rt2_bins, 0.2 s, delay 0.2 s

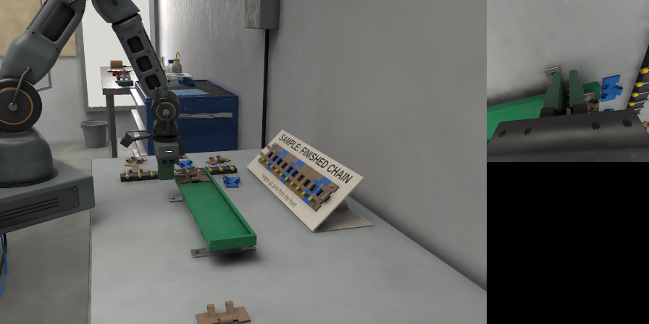R 399 -80 70, 6 13 -99, 48 86 14, 8. Base. Camera -300 -1019 459, 70 65 -29, 69 -72 2

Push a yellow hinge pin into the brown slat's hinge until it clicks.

0 137 122 128 128 128 128 254 128 128 128
